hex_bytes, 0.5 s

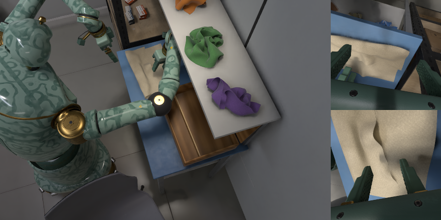R -29 1090 685, -35 93 -7, 83 34 43, 46. L -237 1005 725, 26 97 -2, -30 10 95, 110. Base. Camera 1144, 0 92 40, 100 0 0

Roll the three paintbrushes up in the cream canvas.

61E8D478148574172D8BC800800800800800800000800800800
